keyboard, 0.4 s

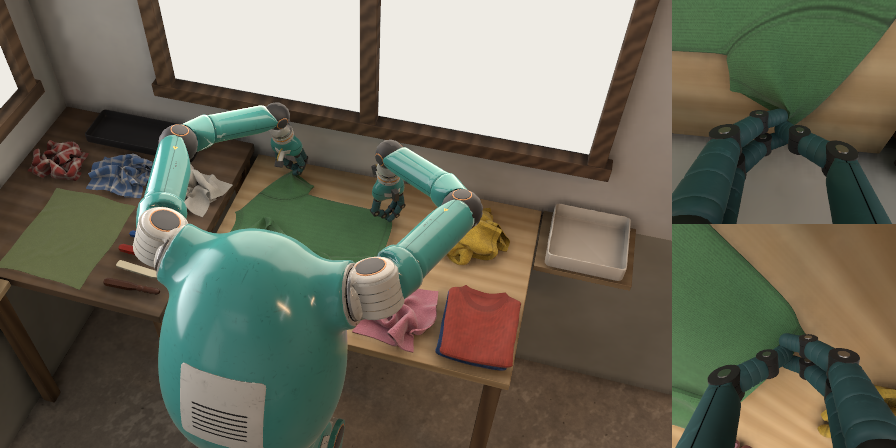R 104 1615 1450, 0 100 0, 88 0 47, 0, tips 0 0 140, 12 3 144, -12 3 144. L -156 1605 1632, 14 98 15, -95 9 31, 0, tips 0 -1 141, 12 -5 145, -12 0 143. Base. Camera 2407, -2 75 66, 100 2 0

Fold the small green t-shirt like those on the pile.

R> r4 thumb 0 -7 6 index 0 4 5 middle 0 4 5 L> r5 s2 thumb 0 -2 -1 index 0 1 0
